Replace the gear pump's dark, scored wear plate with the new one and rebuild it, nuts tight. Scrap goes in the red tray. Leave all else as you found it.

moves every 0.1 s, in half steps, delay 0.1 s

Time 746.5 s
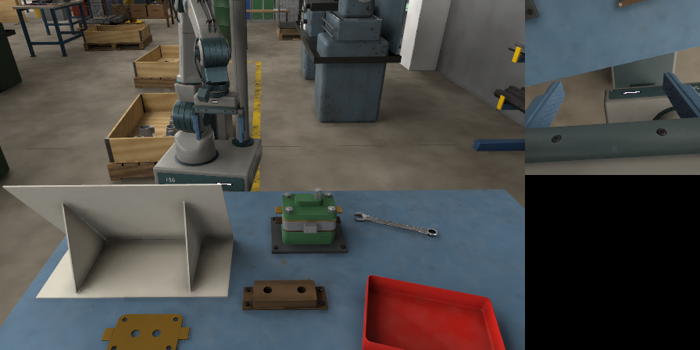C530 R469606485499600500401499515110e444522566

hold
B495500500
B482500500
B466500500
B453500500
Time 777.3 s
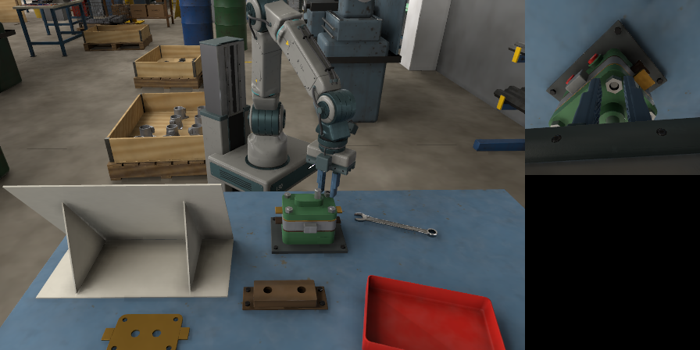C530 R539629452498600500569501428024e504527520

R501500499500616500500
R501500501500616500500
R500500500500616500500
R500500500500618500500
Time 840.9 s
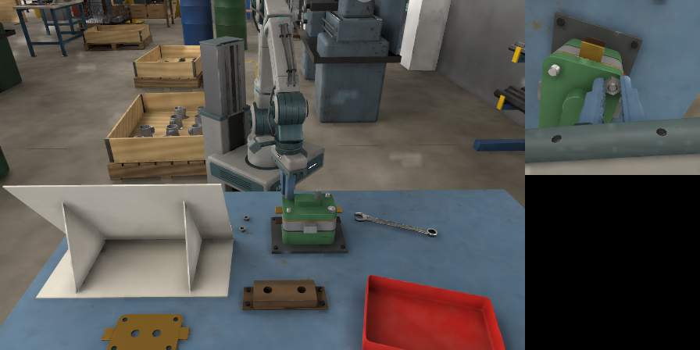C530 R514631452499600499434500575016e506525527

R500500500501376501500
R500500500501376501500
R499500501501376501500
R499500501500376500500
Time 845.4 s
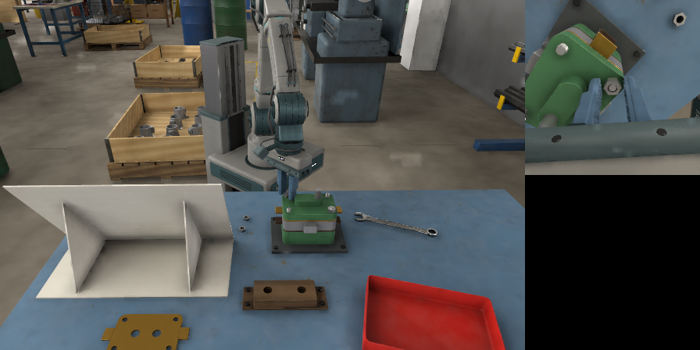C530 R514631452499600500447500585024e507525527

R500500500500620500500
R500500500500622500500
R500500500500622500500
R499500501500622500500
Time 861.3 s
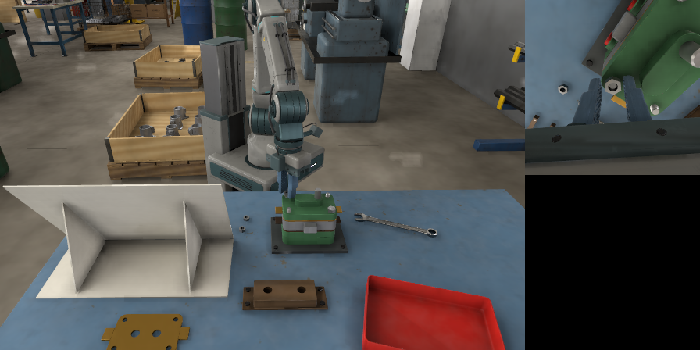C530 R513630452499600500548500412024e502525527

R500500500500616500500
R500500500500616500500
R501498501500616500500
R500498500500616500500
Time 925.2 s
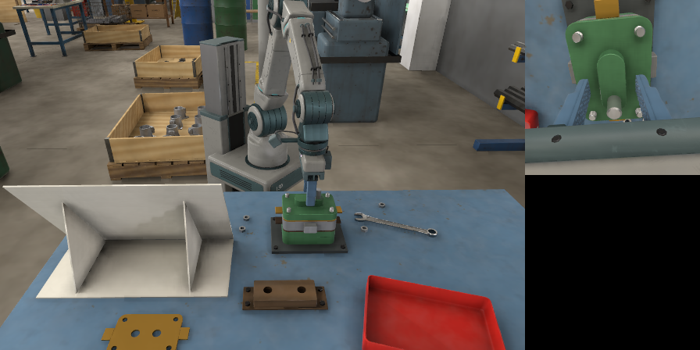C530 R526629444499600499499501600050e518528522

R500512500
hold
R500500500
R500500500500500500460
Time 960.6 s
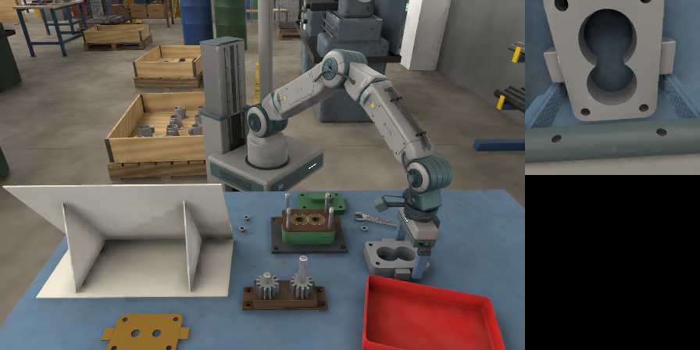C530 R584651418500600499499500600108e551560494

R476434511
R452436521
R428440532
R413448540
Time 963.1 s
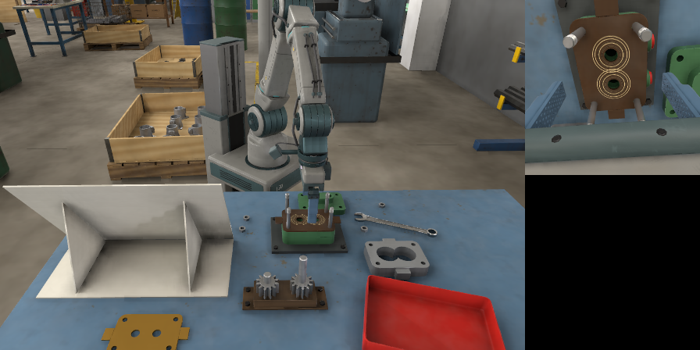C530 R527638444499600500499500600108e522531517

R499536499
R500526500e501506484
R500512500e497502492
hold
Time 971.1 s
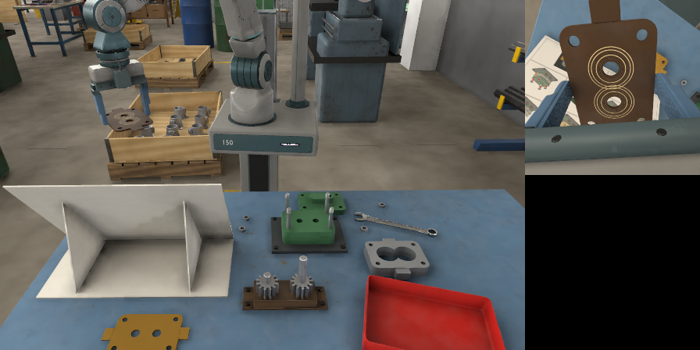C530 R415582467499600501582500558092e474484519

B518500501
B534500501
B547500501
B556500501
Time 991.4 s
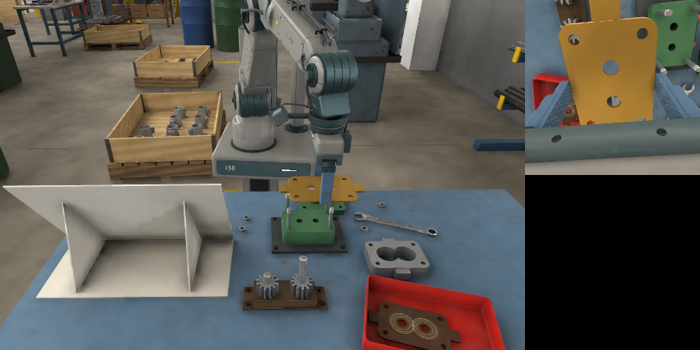C530 R527602412499600500501500600092e501526494

R499538501e499542501
R500536500e500542500
R500528500e500540503
R501518501e500532503
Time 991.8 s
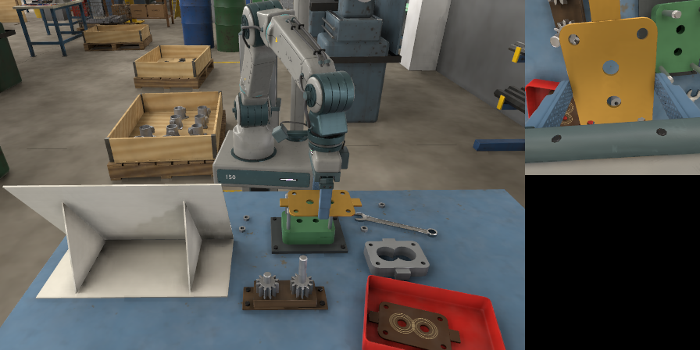C530 R527610412499600500501500600092e501535494

hold
hold
hold
hold
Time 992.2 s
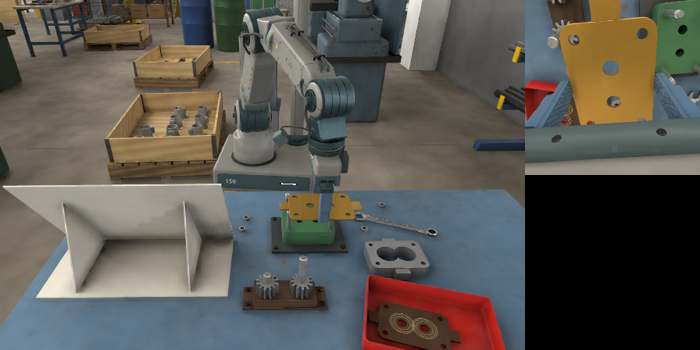C530 R528611412499600500501500600092e501537494

hold
R497510524
R496524553
R494536578
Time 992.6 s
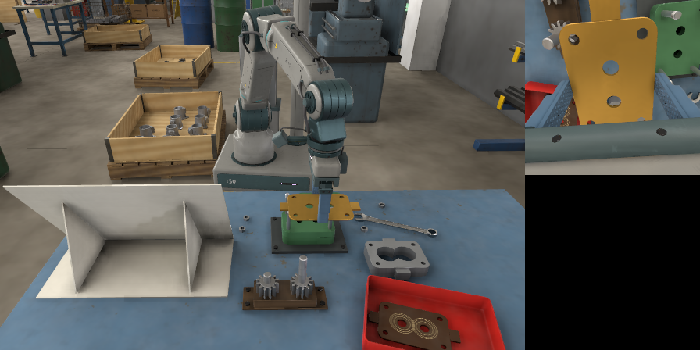C530 R527614417499600500501500600092e501534498

R495542592500498500500
R494546599
R492544598
R493536582
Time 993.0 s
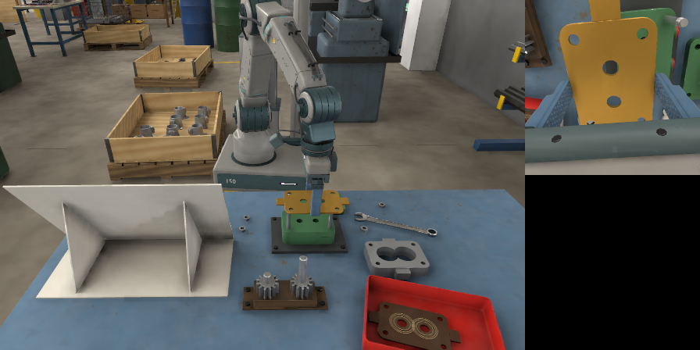C530 R526625439499600499500501600092e499527511

R495526560
R499512531
R499502510
hold
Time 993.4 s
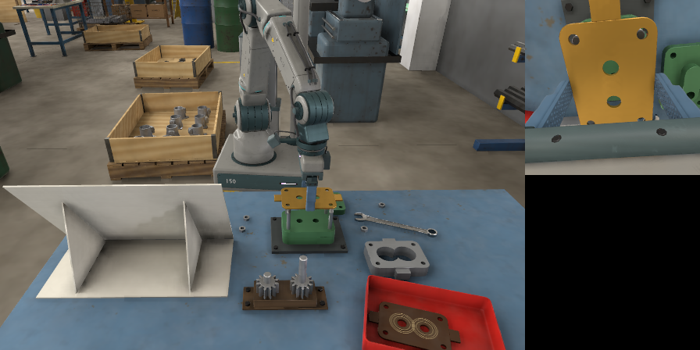C530 R526627444499600500500500600092e499524515

R500498500
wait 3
R499498499
hold
R500498500499500501500
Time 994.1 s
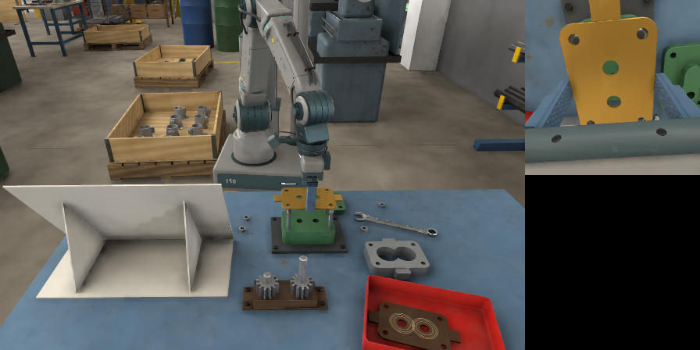C530 R526628444499600500500500600092e499525515

hold
hold
R501498501
R504498501
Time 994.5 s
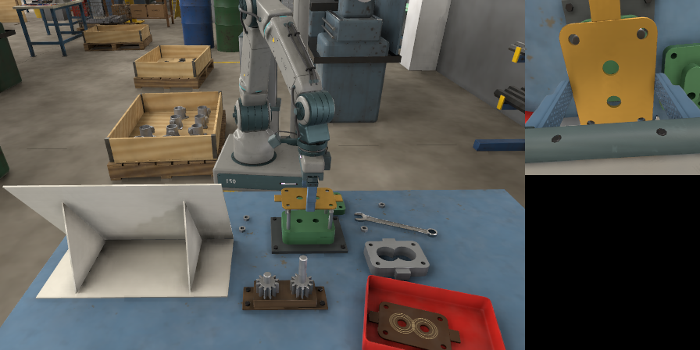C530 R526628444498600499500501600092e499525515

R504496501500498500500
hold
R500502500
R500510500
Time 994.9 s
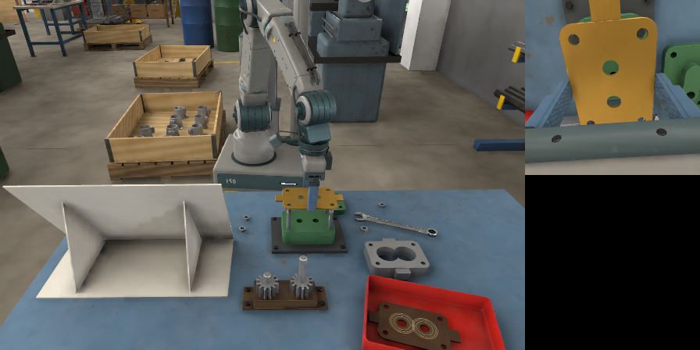C530 R527628444498600499499501600092e499525515

R500514500
R499510501
R499504501
hold
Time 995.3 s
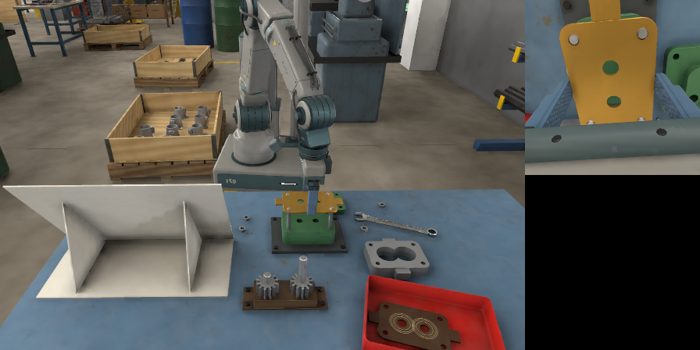C530 R527630444498600499499501600092e499525514

hold
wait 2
R500512500
R500526500
R500534500
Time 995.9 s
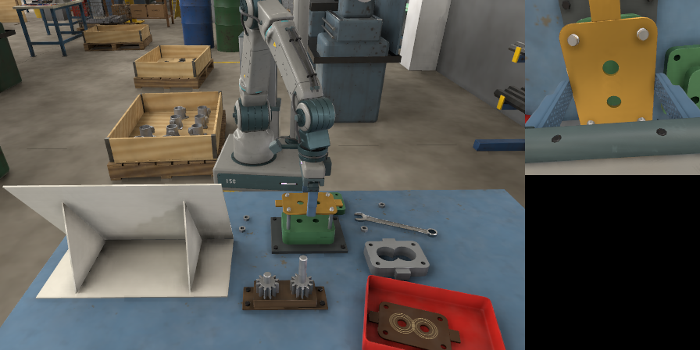C530 R527634444498600499499501600092e500526512

R499532501
R497532500
R497532500
R500530500
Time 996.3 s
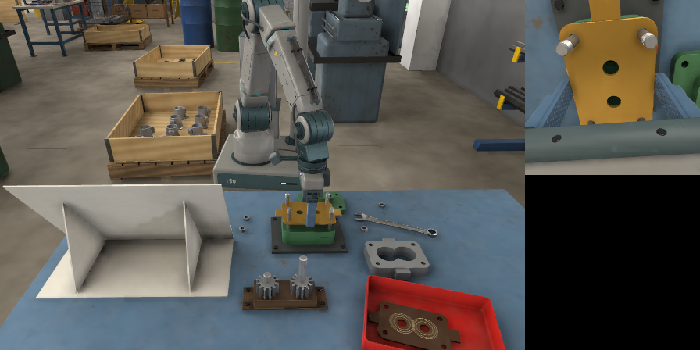C530 R527642444499600499499501600092e501528508

R499528501
R499518501
hold
hold
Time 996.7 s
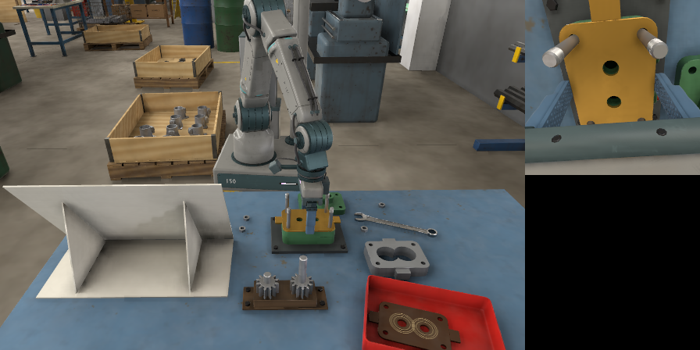C530 R527645444498600499499501600092e501529506

R500502500500500500516
hold
hold
hold
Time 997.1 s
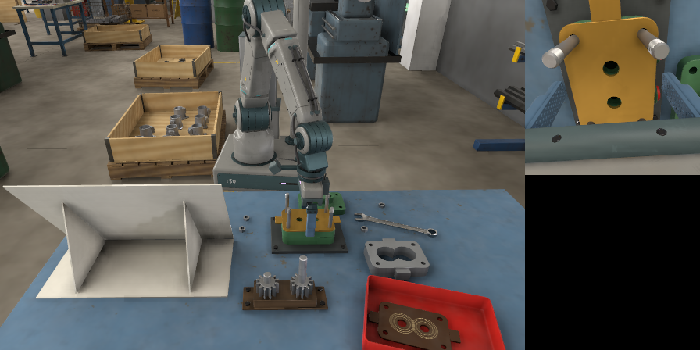C530 R527645444498600499499501600108e501529506

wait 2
R500476500
R501450501
R506420500
R508406500
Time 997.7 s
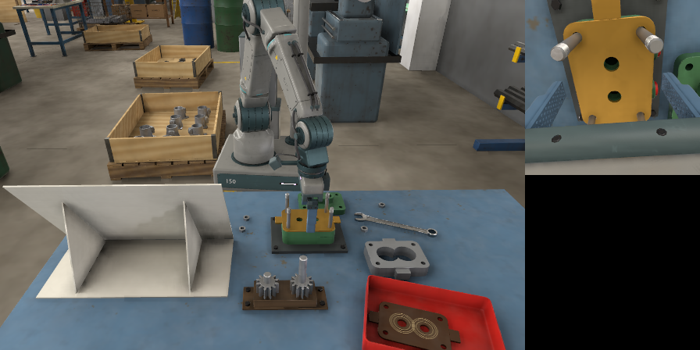C530 R527638444498600499499501600108e500526511

R511396499501500499500
R513398501
R510416498
R508440500
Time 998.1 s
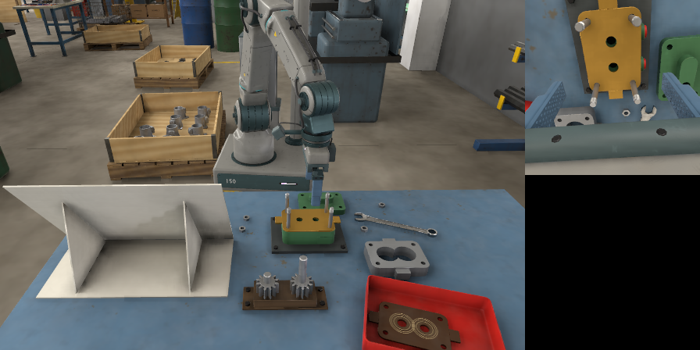C530 R529615444499600499499501600108e499523520

R503468500
hold
R500500500
hold
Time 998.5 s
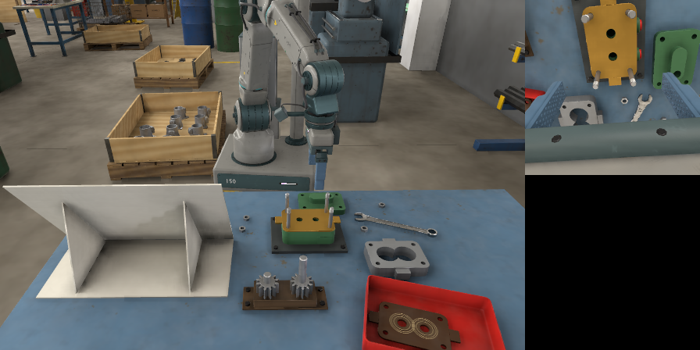C530 R530611444499600499499501600108e499522521

R504502498
R519512491
R541524481
R565536470
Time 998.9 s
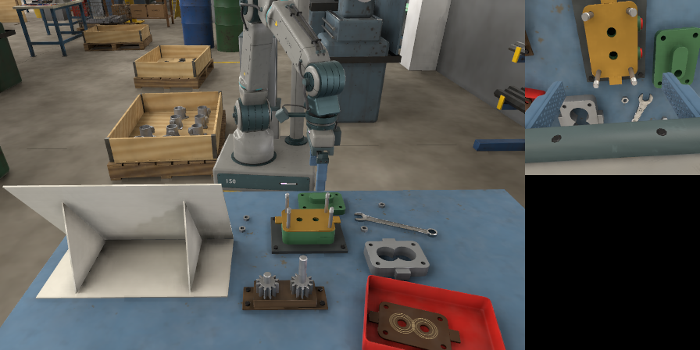C530 R534614442499600500499500600108e501524517

R579544463
R584548460e537540429
R587550460
R586548462
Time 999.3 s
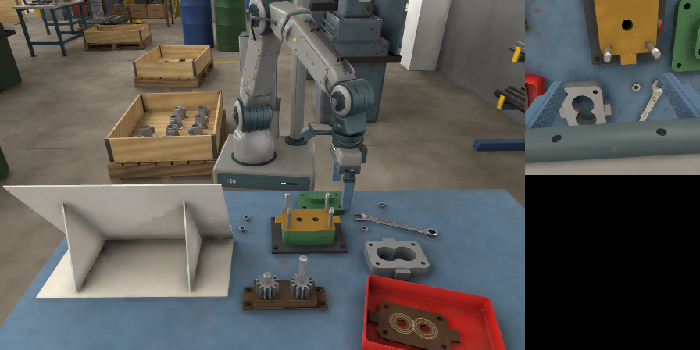C530 R549622435499600500499500600108e508532503

R587548460
R587548460
R586550459
R586548462
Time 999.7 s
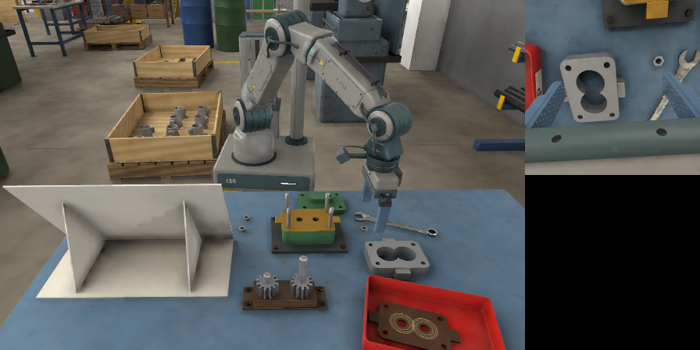C530 R569633425499600500499500600108e520544492

R582546463
R566538468
R548528476
R525514487
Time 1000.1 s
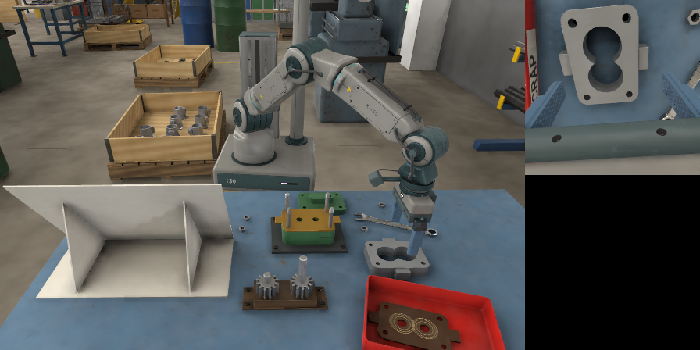C530 R582641419499600500499500600108e531557484

R510504495
R500498500500500500500
hold
R500500500
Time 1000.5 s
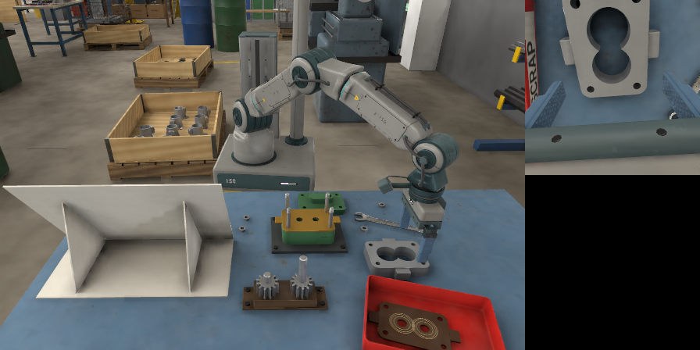C530 R584642418499600500499500600108e532559484

R500504500
R499520499
R499538499
R499552499500502500500
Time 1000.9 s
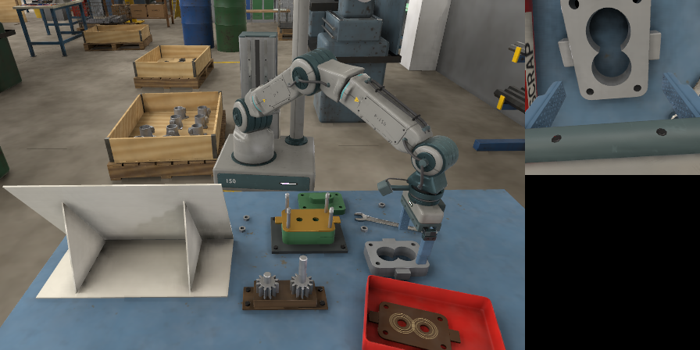C530 R584646418499600500499500600108e532560483

R500554500
R500542500
R499528499
R497514500
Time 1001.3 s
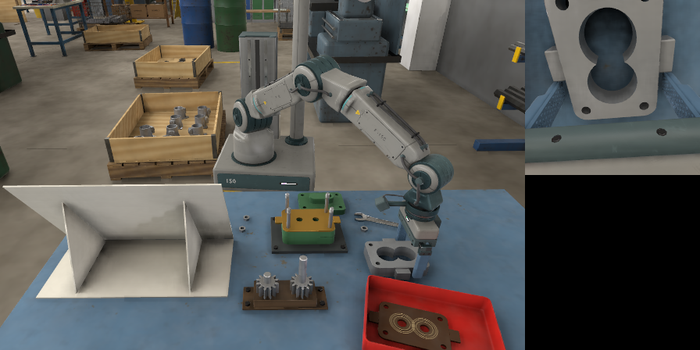C530 R584655418499600500500500600108e534564481

hold
hold
hold
R500500500500500500460
R500500500500500500460
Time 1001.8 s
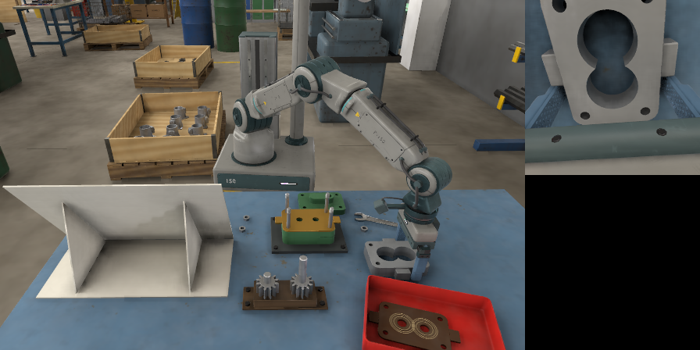C530 R584656418499600500500500600100e533564481

R500500500500500500460
R500500500500500500490
R500500500500500500490
R500500500500500500490
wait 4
R500476500
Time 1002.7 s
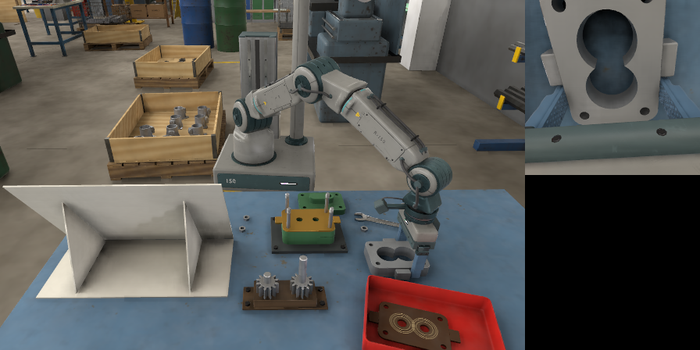C530 R584656418499600500500500600092e534564481

R497448500e485480505
R490416505
R479398511
R464398519
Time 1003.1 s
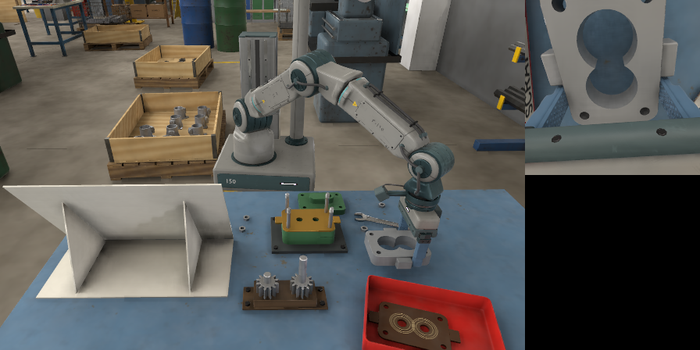C530 R582642419499600500500500600092e530557484

R449410527
R431430535
R420444541
R412460544
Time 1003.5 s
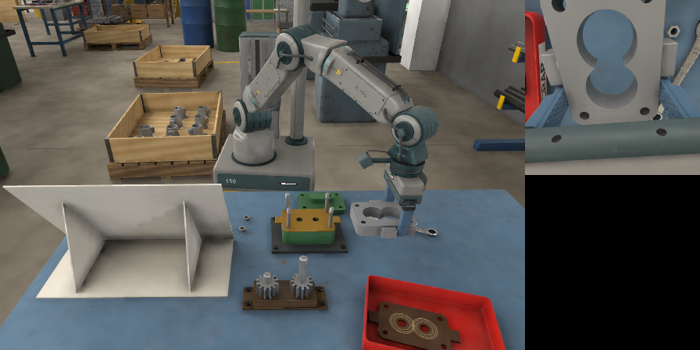C530 R567626427500600499500501600092e519542493

R407472546
R406484547
R406492550
R408498549
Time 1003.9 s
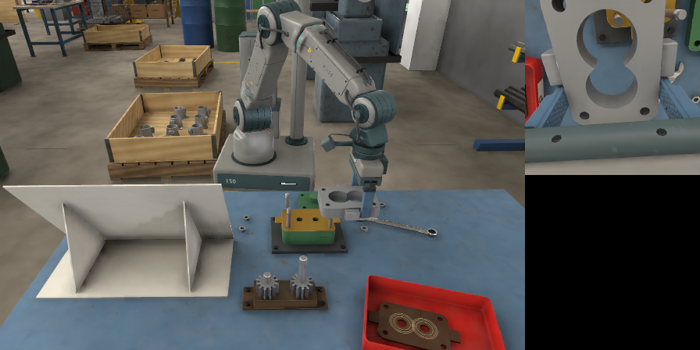C530 R550624436500600500500500600092e508531505

R410502546
R427504536
R446506527
R472502513
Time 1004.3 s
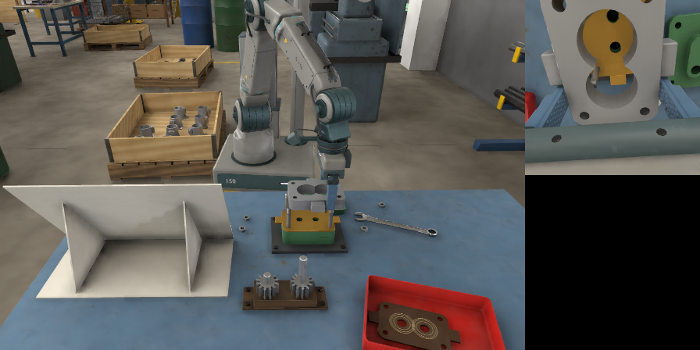C530 R534626444499600500500500600092e502526514

hold
hold
R500496500
R499498501500500503500
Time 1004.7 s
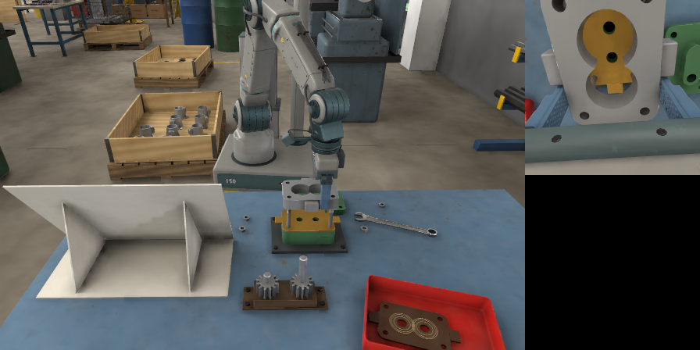C530 R534626444499600500500500600092e501525514

R499502501
R499506501500500503500
R499510501
R500510500
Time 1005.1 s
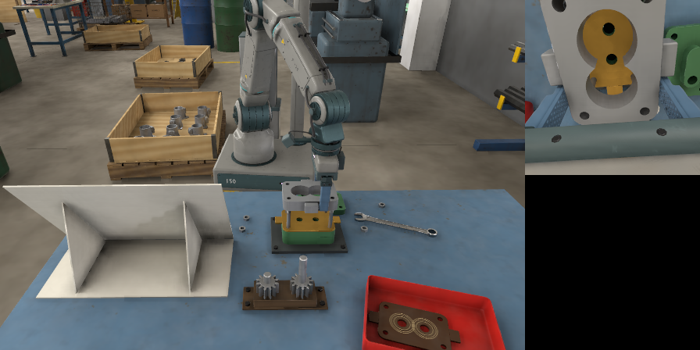C530 R534628444498600500500500600092e502526513

R500506500500500503500
hold
R499494501
hold
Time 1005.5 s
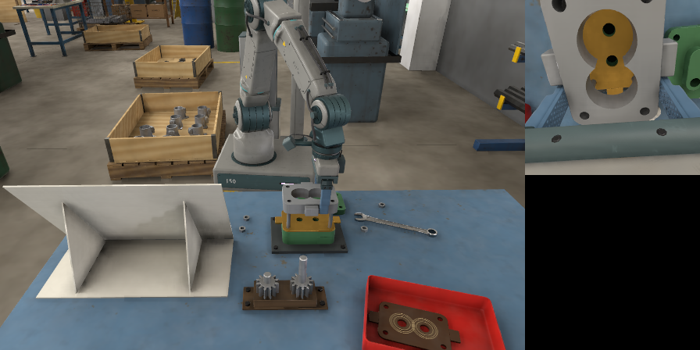C530 R534629444497600500500500600092e502526512

hold
hold
R497494500
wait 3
R497508500
R497522500
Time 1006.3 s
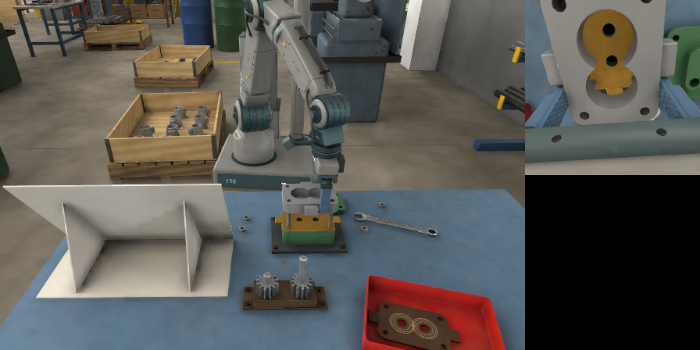C530 R534630444498600500499500600092e502526512

R496530502
R496530502
R496530502
R497530500
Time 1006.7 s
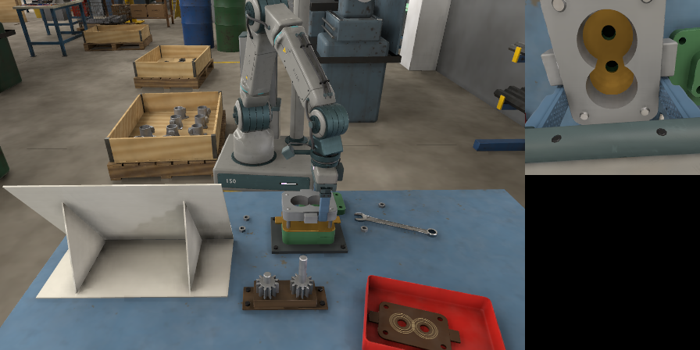C530 R534637444498600500499500600092e503528509

R497528500e499510480
R496526502e498510482
R496516502e499506489
Re503502497
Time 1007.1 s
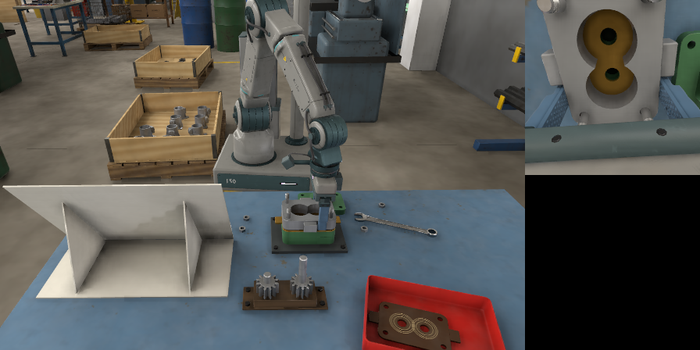C530 R534642444498600500499500600092e503530506

hold
hold
R496500502500500500516
hold
hold
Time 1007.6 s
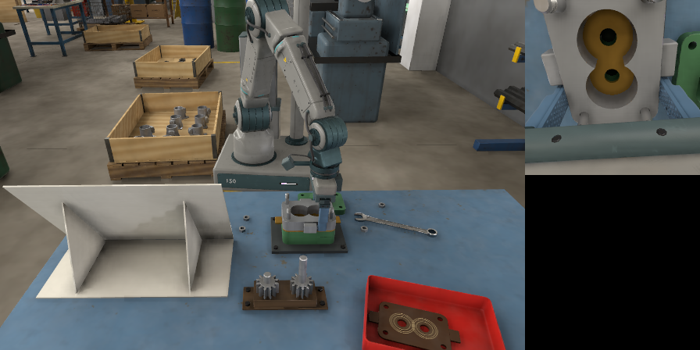C530 R534642444498600500499500600105e503529506

hold
hold
hold
hold
hold
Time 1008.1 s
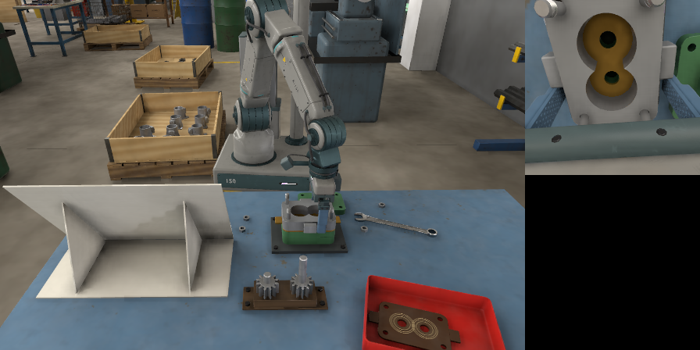C530 R533642444498600500499500600108e503529506

R501502499
hold
hold
hold
R501472501
